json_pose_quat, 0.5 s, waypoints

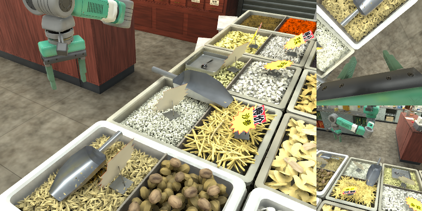R 422 -285 202, -3 0 -100, -44 -90 2, 75. Base. Camera 1013 -739 596, -44 70 -57, 85 53 0
{"arm": {"position": [0.422, -0.285, 0.202], "rotation": [0.005, 0.975, -0.224, -0.012], "gripper": 0.075}, "base": [0.000, 0.000, 0.000]}

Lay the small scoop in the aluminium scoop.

{"arm": {"position": [0.499, -0.295, 0.166], "rotation": [0.010, 0.867, -0.498, -0.024]}}
